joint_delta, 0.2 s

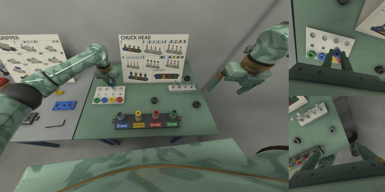R joints 112 88 -101 131 -125 115 -158, 323 -377 216, 0 -1 -100, -28 -96 1, 110. L joints 72 26 -73 81 105 -113 85, 528 143 86, 1 0 -100, -7 -100 -1, 25. Torso joints 380. Base. Camera 122 -9 543, 54 -7 -84, -12 -99 0

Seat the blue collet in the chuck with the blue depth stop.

L525536473621561467609492 B500500500
